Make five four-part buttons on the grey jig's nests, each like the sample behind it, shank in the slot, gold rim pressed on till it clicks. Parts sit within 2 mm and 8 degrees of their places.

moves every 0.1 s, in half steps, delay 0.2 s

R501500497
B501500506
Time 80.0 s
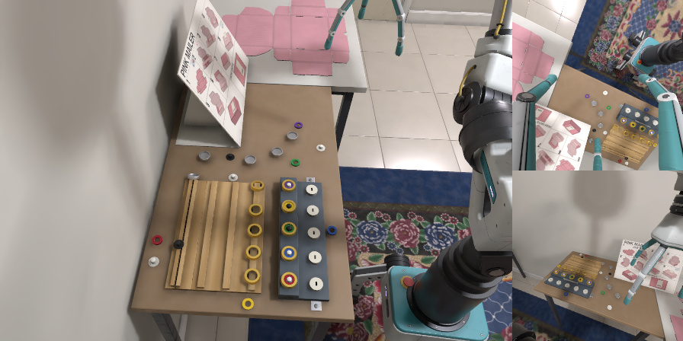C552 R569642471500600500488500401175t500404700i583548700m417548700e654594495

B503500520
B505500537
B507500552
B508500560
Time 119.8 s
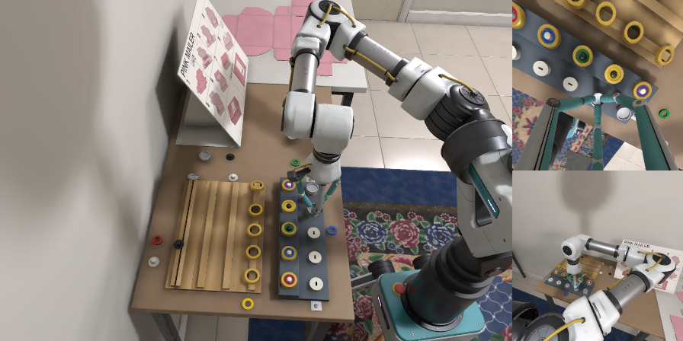C552 R542714393500600500501500600009t500489699i510506700m490506700e547642482

hold
R501500497500498500500t500498500i502501500m498501499
R501504497500486500500
R501508497500470500500m499501500
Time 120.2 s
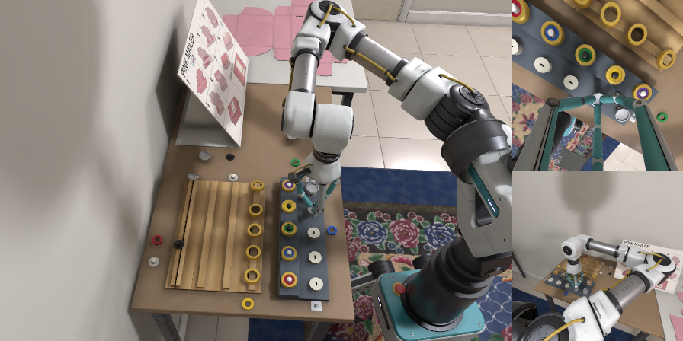C552 R542714394500600500499500600009t500489699i509506699m490506700e547642482

R502508499500438500500
R502506499500408500500e503508503
R502504499500384500500
R501502497501378502500t500499501i501500501
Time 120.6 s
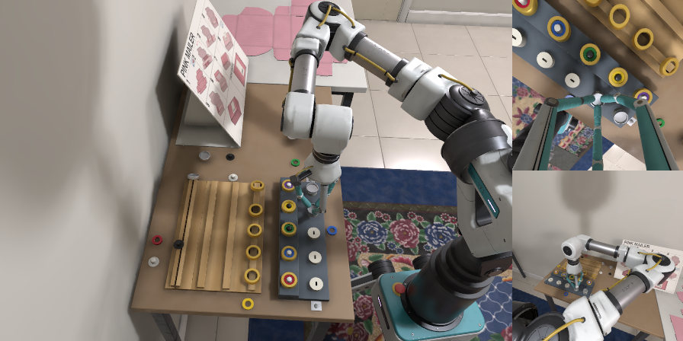C552 R542714393500600500479500598011t500488699i510506699m490506699e547643482

R501500497501400502500i502500501m498501501
R503498497500432500500t500498501
R503500497500464500500m498502501
R504504499e506498505
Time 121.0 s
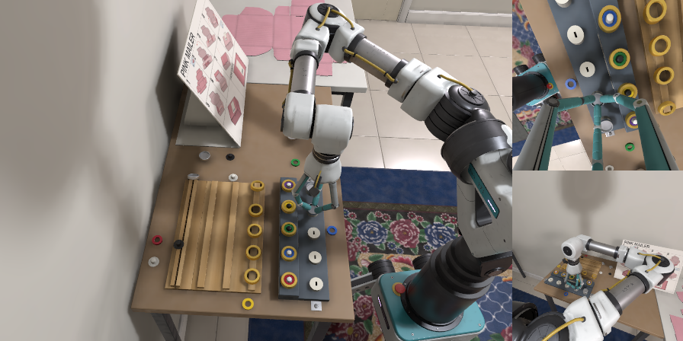C552 R542714393500600500427500569011t500488699i510506699m490505699e547644482

R502506499500498500500
R502506499500512500500
R502506499500542500500t500497500
R502504499500570500500t500497501
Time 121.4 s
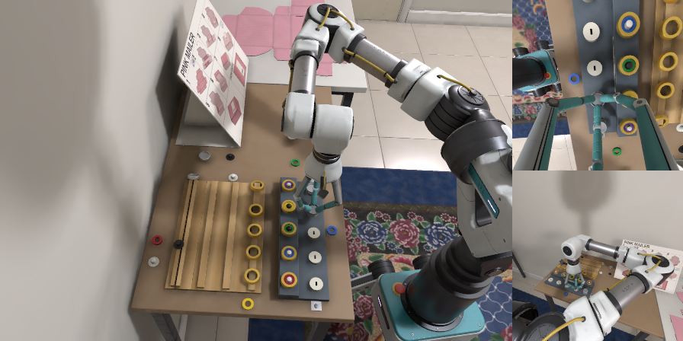C552 R542714393500600500421500561011t500488699i511506699m489506699e547644482

R503504497500564500500i501502501m497501501
R503504497500542500500t500497501i501502501m496501501
hold
Ri501503501
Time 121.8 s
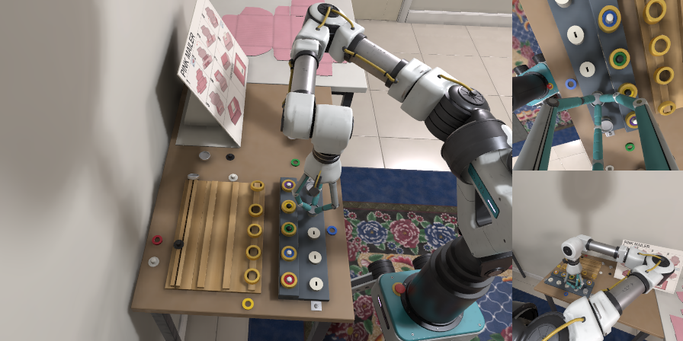C552 R542714393500600500442500581011t500488699i511505699m490506699e547644482

Rm496502501
R502504499i502503501
hold
R502500499t500496501m496502501
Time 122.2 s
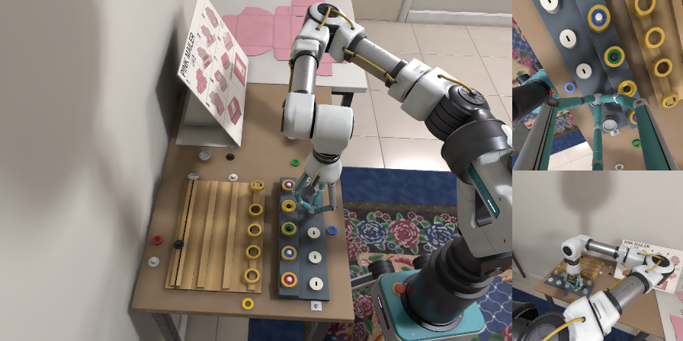C552 R542714393500600500446500584011t500488699i510505699m490506699e547644482

R503494501t500493501i505505501m493503501
R501478508t500487501i511508501m487507501
R499466523500496500500t500480501i518511501m481511501e529484526
R493466563500488500500t500490500i511505500m491506500
R488476607500480500500t500498499i503501499m499501499
R483488644500470500500t500503499i498498499
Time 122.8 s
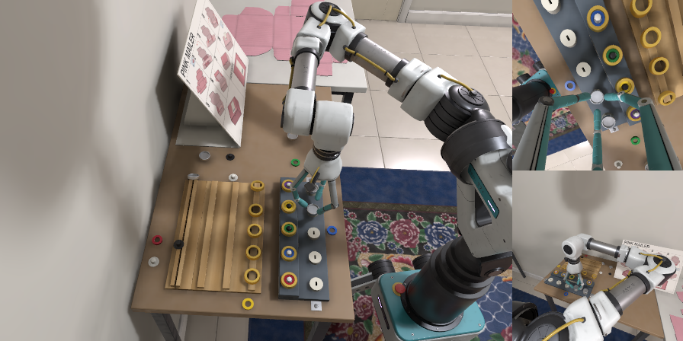C552 R541711396500600500445500583046t500470700i524515700m474515700e550642485

R478496662500462500500
R479498670503458501500t500501500
R479500672503456501500t500501500
R479500672503456501500
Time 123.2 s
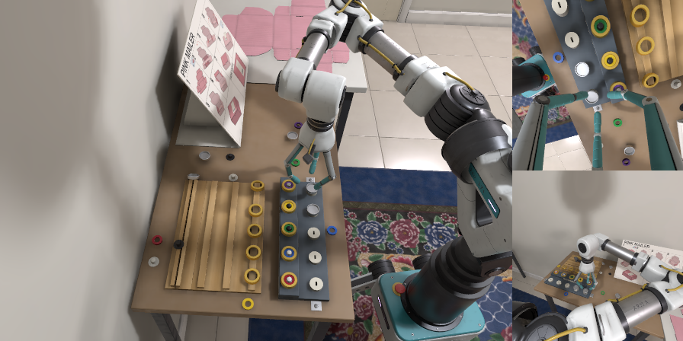C552 R538708418500600499432501573043t500472699i524514699m476514699e572649503

R480502668502456499500
R482508655502462499500
R484518635504468499500
R489528598504478501500
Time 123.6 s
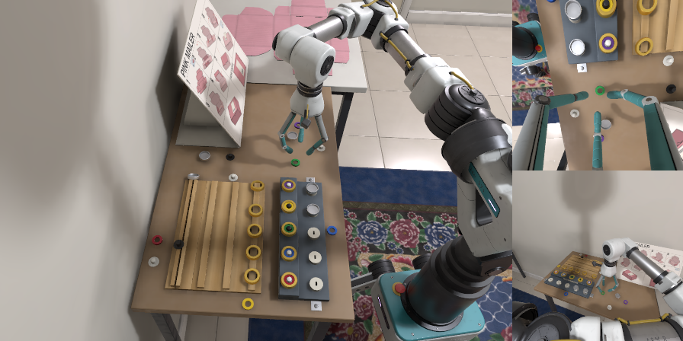C552 R534708445500600499416501555043t500473699i524514699m476514699e594655512

R495534558503486501500
R498528526
R501518508
hold
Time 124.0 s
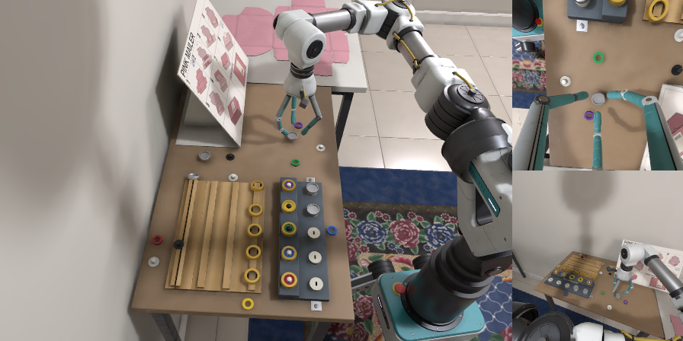C552 R533713460500600499410501544043t500473699i524514699m476514699e603656513

hold
hold
hold
hold
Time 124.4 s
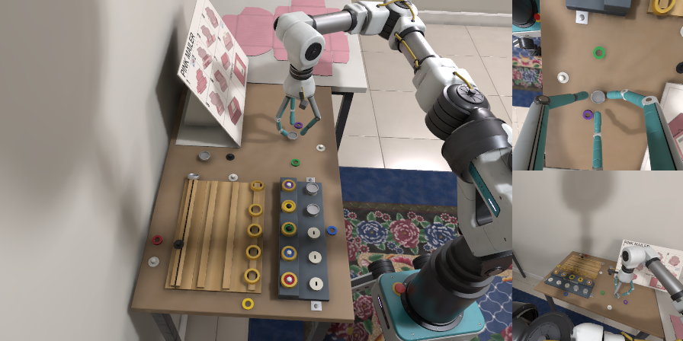C552 R532714461500600500410500544043t500473699i524514699m476514699e603656514

R501508497t500502500i498499500m502499500
R501518497t500506498i493496498m507496498
R501526497t500501500i499499500m501499500
R501528497
R501524497t500497501
R501520497
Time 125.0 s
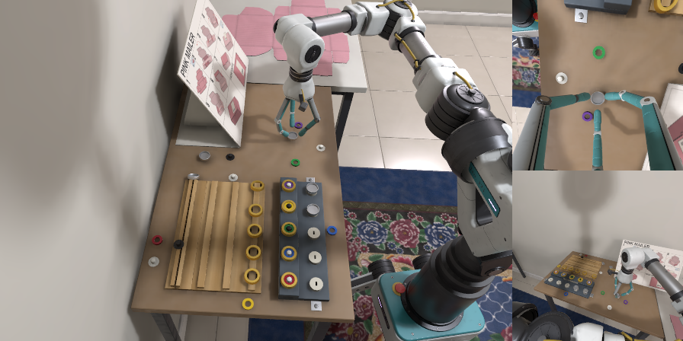C552 R532717461500600500410500544035t500476699i521512699m479512698e603657514

R502516499
R502512499
hold
hold
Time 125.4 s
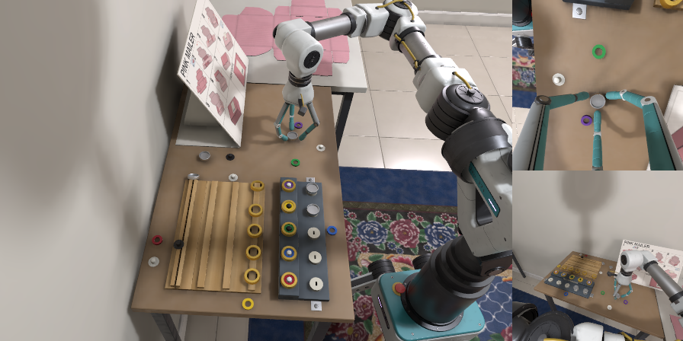C552 R532720461500600500410500544039t500474699i522513699m477513699e604657514

hold
Rt500505500i496498500m504498500
Rt500511500i491495500m509495500
Rt500502499i496498499m503498499
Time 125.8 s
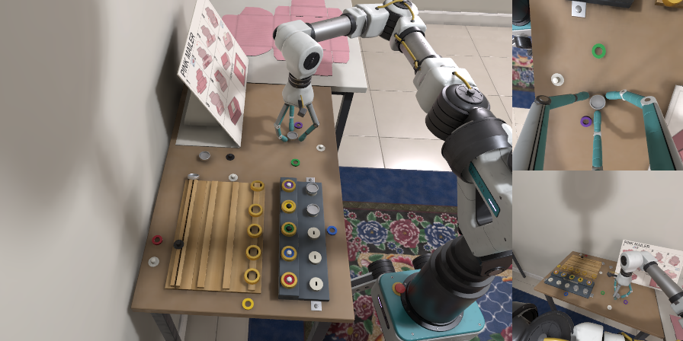C552 R532720461500600500410500544037t500475699i522512699m478512699e604657514

Rt500506498i491495497m508496497
Rt500508497i488493496m512494496
Ri489494497m511494497
Rm511494497
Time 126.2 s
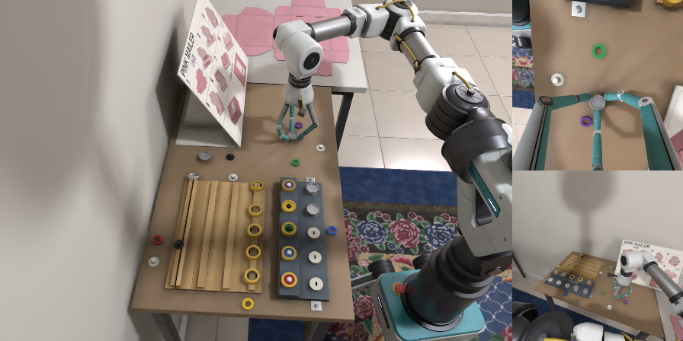C552 R532720461500600500410500544027t500480699i517510699m482510698e604657514

hold
Ri489494496
hold
hold
R501498497
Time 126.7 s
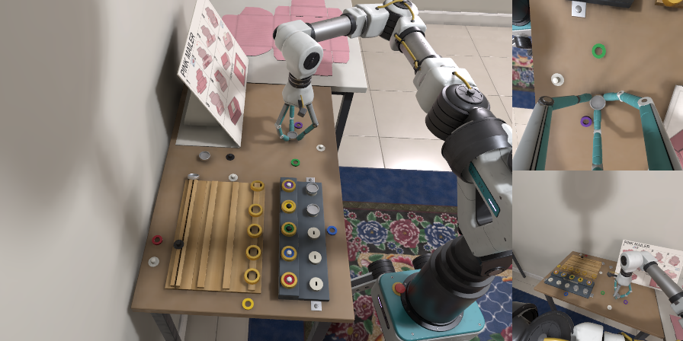C552 R532720461500600500410500544027t500480698i517510699m482510699e604657514

R501490497
R502470493
R505450482
R508444441
R513448395
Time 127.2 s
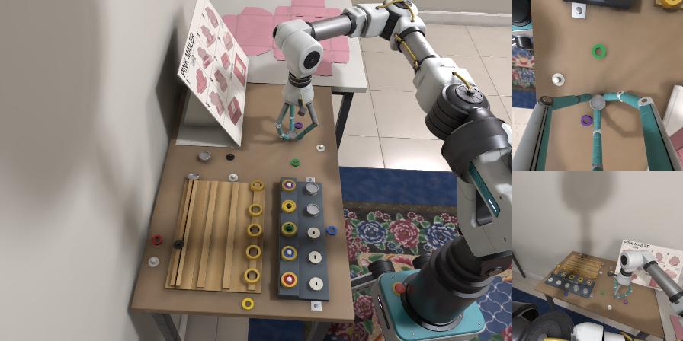C552 R532718461500600500410500544027t500480698i517510699m482510699e603657514

R517466356e395476475
R519482335e374468460
R523492327e363460445
R524498324e357460432
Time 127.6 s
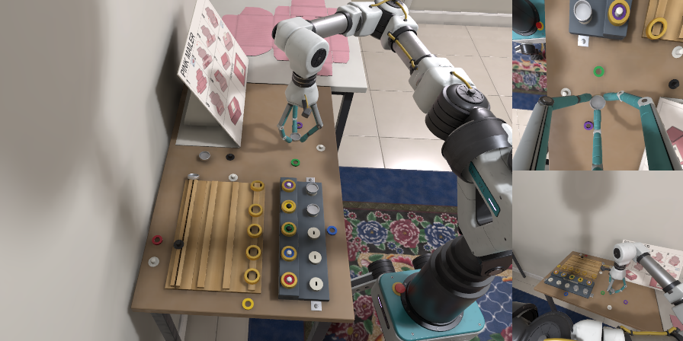C552 R534710445500600500410500544027t500480698i517510699m482510699e588653510

R524500324e354458416
R523502323e350462397
R523502323e352464379
R523502323e361466368
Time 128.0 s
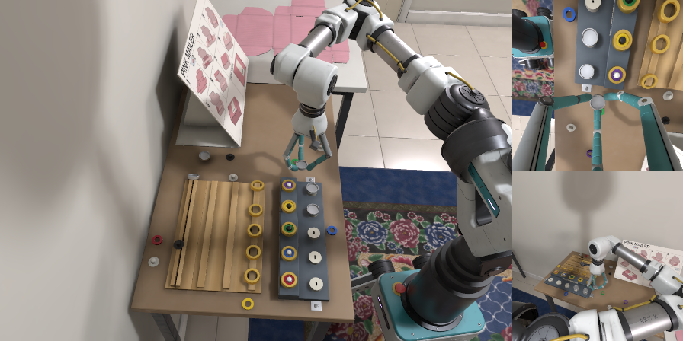C552 R537710414500600501410499544027t500480698i517510699m482510699e563646497

R523500335e382468366
R522500352e404474375
R517506388e433484402
R511510421
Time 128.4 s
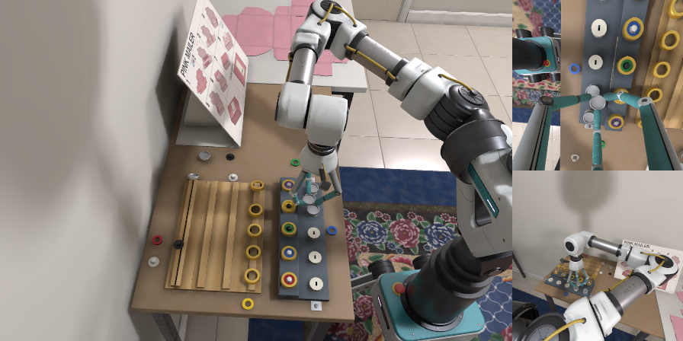C552 R540710390500600501410500544027t500480698i517510699m482510699e542640475

R507508456
hold
hold
R503502497
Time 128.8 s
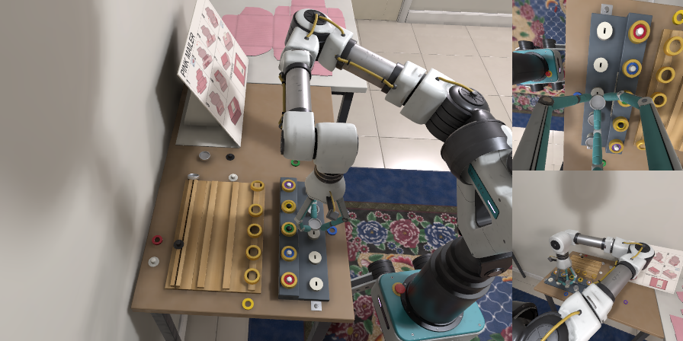C552 R541711377500600500410500544027t500480698i517510699m482510699e536639465

hold
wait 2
R501508497
R501514497
R503518497
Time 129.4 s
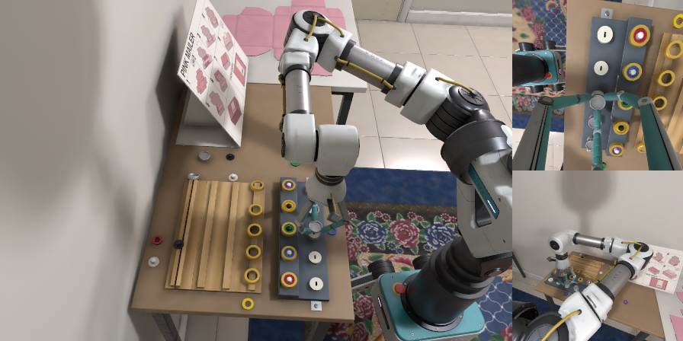C552 R541711377500600500410500544027t500480698i517510699m482510699e536639465

R503520497
R503518497
R502516499
R502512499
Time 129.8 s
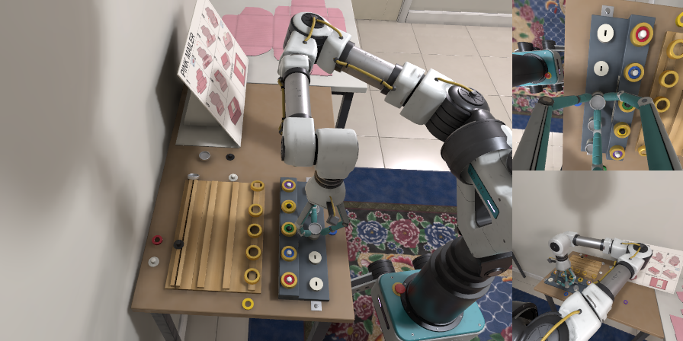C552 R541714377500600500410500544027t500480698i517510699m482510699e535641465

R502510499
hold
Rt500505499i491496498m508496498
Rt500502499i497499499m503499499
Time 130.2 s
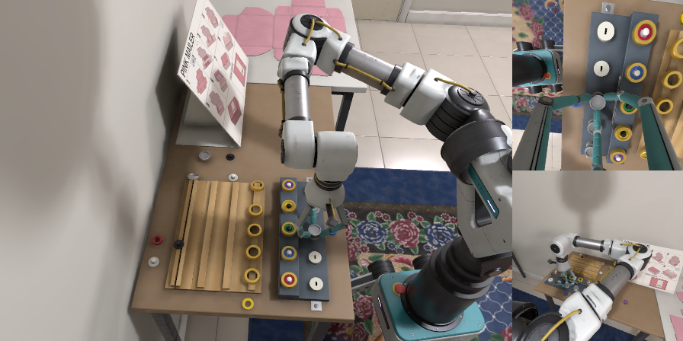C552 R541715377500600500410500544027t500480698i517510699m482510699e535642465

Rt500499500i501500500m499500500
Rt500499500i501500500m499501500
Rt500498500i501501500m499501500
Rt500497500i502501500m498501500
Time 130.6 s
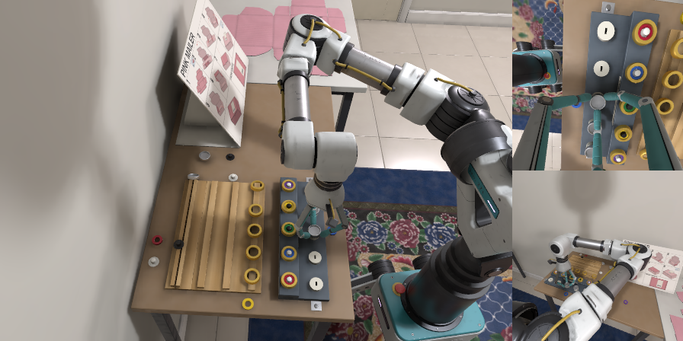C552 R541715377500600500410500544030t500479699i519511699m481511699e535642465

Rt500496500i504502500m497502500
Ri504502500
Rt500497500i503502500m498502500
Rm498501500
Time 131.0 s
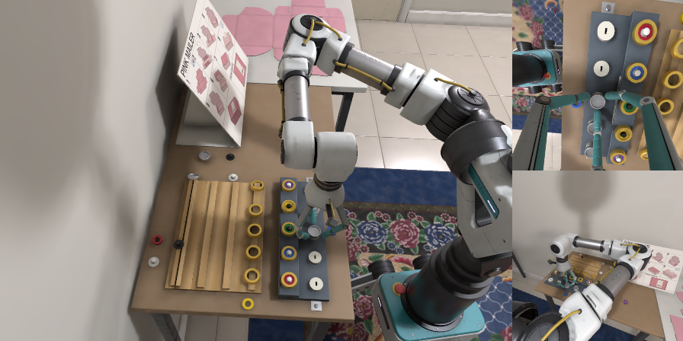C552 R541715377500600500410500544038t500475699i522513699m478512699e535642465

Rt500498501i501501500
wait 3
R501496497
R501490497t500503500i498499500m502499500
R502486499
R502486499t500507498i492495498m508496498
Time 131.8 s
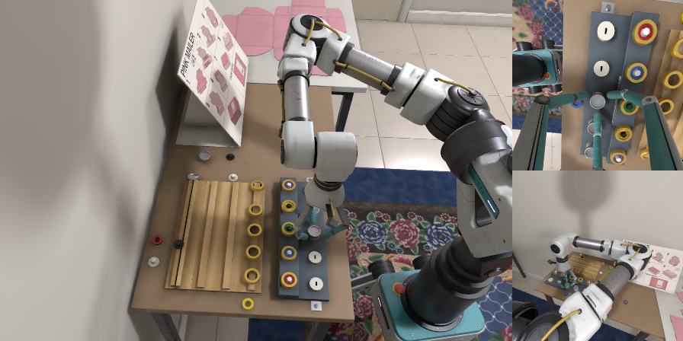C552 R541715377500600500410500544042t500472700i524514699m476514699e535642465

Rt500504500i497498500m503499500
R502496499t500508501i494496501m506497501
Rt500505501i497498501
R502502499t500504499i494497499m506497499
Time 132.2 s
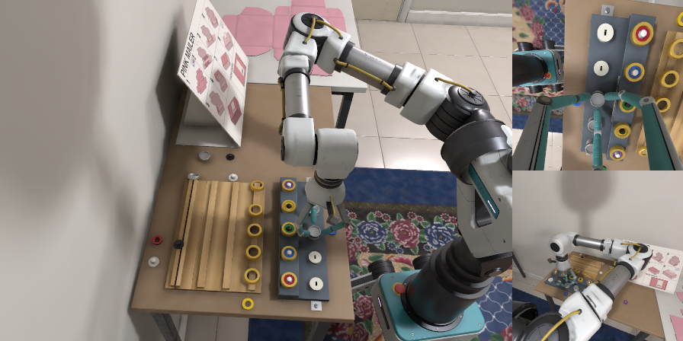C552 R541713377500600500410500544030t500479699i519511699m481511698e535641465

R504506499t500503500i498499500m501499500
R504510499t500500501i500501500
R504510499500494500500t500504499i496498499m504497499
R501508497500482500500t500502499i499499500m501499500
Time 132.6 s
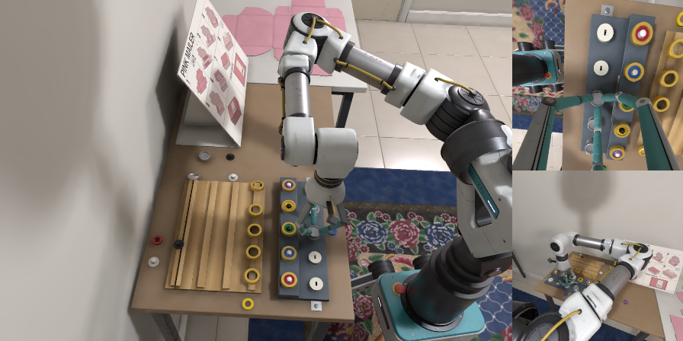C552 R541713377500600500410500544019t500485699i514508699m486508699e535641465

R501506497500448500500t500502499i499499500e503504501
R501506497500414500500t500505499i494496498m506497498
R501504497500386500500t500507498i492495497m509496497
R502504499500380500500m509496497
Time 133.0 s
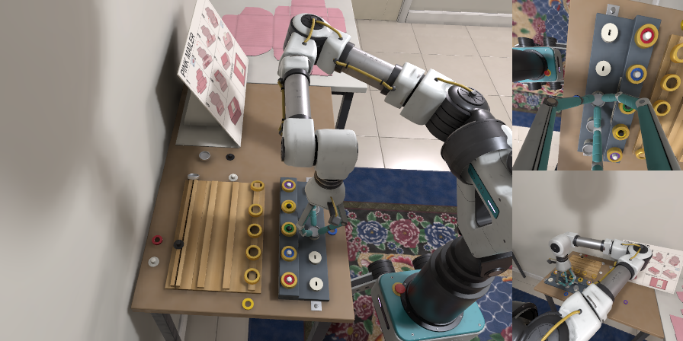C552 R541714377500600500405500530018t500486699i514508699m485508699e535642465

R502502499500400500500e501510504
R502498499503430501500t500503500i495497499m505497499
R502498499501462502500t500494503i505502503m496502503
R503502497i505503503
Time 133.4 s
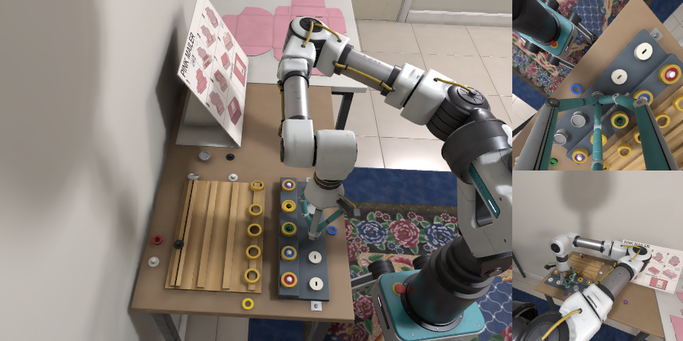C552 R541714377500600500404500471001t500493697i506504696m494504696e535644465

hold
hold
R502504499m499501500
Rt500498500i502501501
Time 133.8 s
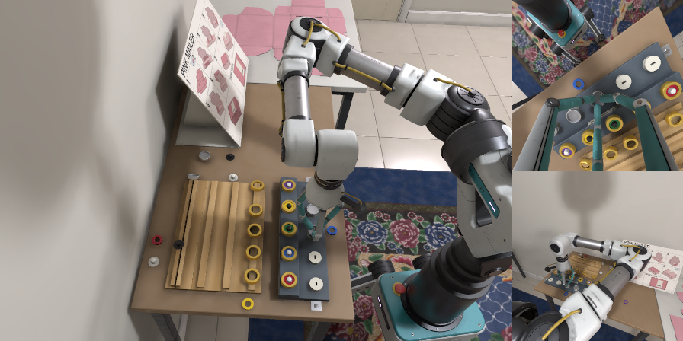C552 R541714377500600500408500460010t500488699i510506699m490506699e535644465

hold
R501500497
Rt500497501m498501501
hold
Ri502502501
R504502499i502502501
hold
R504506499500504500500
R504506499500518500500i503502500
R504506499500550500500
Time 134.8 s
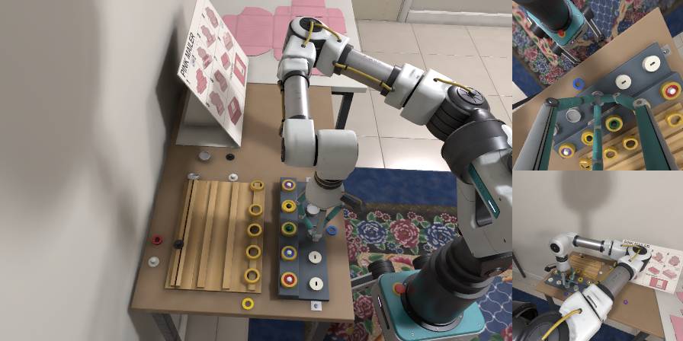C552 R541714377500600500408500461012t500488699i510506699m489506700e535644465

R504506499500570500500i503502501
R502506499500560500500t500496501
hold
R502506499500516500500
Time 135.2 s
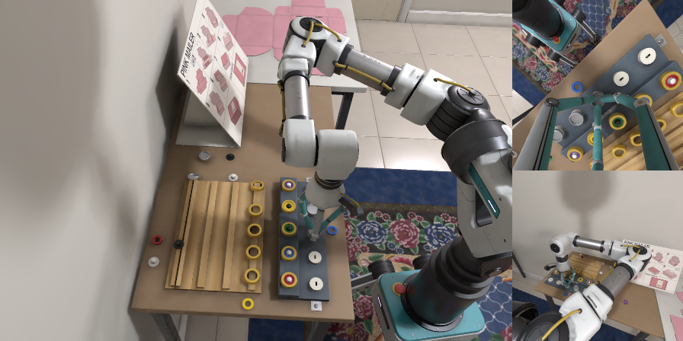C552 R541714377500600500401500484011t500488699i511506699m490506699e535643465

Rm497501501
hold
Rt500495501i503503502
R503504497m496501501
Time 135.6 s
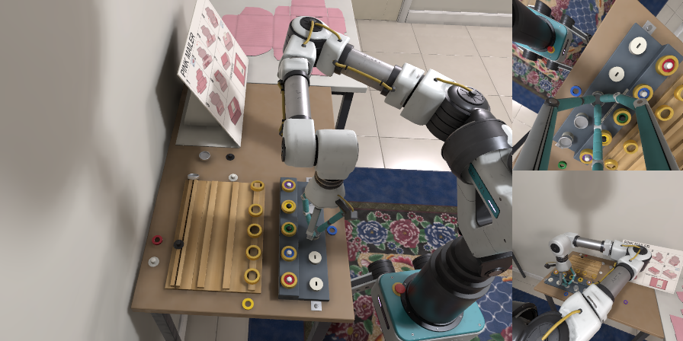C552 R541714377500600500400500495011t500488699i511506699m490506699e535643465

R503502497
R504500499502502499500t500495502
R502502499502508499500
R502506499500524500500t500495502i503503502e505494503
R504506499500560500500i503503501
R504506499500592500500
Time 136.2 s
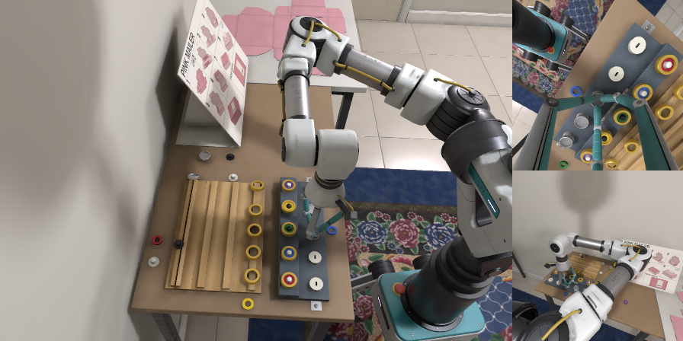C552 R541714377500600500400500497013t500487699i511506700m488506699e535643465

R503506497500616500500m497501501e504490505
R501506497500618500500m497501501
R501502497500594500500
R504502499500564500500t500494501
